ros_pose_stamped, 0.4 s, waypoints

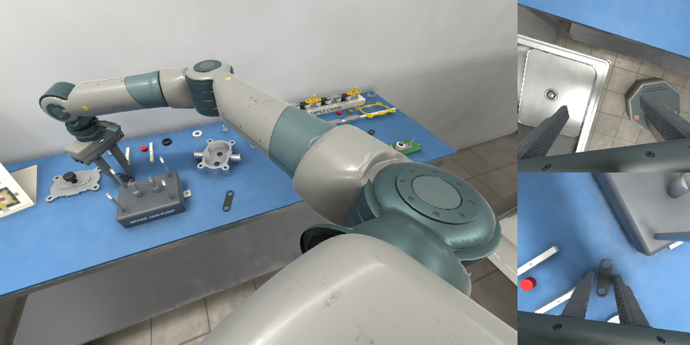R 723 -39 16, 0 0 -100, -44 90 0, 37. L 451 476 306, 0 0 -100, 0 -100 0, 128. Base. Head -44 49. Camera 111 -52 533, 46 -46 -76, -70 -72 0
right_pose: {position: {x: 0.7233, y: -0.0386, z: 0.0159}, orientation: {x: 0.226, y: -0.974, z: 0.001, w: 0.002}}
right_gripper: {position: 0.0365}
left_pose: {position: {x: 0.4510, y: 0.4756, z: 0.3062}, orientation: {x: 1.000, y: 0.001, z: -0.001, w: 0.001}}
left_gripper: {position: 0.1280}
base: {forward: 0.0000, left: 0.0000, turn_left: 0.000}
head: {pan: -0.773, tilt: 0.863}

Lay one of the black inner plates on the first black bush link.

right_pose: {position: {x: 0.7229, y: -0.0382, z: 0.0132}, orientation: {x: 0.226, y: -0.974, z: 0.001, w: 0.002}}
right_gripper: {position: 0.0000}
left_pose: {position: {x: 0.4508, y: 0.4754, z: 0.3064}, orientation: {x: 1.000, y: 0.001, z: -0.001, w: 0.001}}
base: {forward: 0.0002, left: 0.0000, turn_left: 0.000}
head: {pan: -0.770, tilt: 0.863}
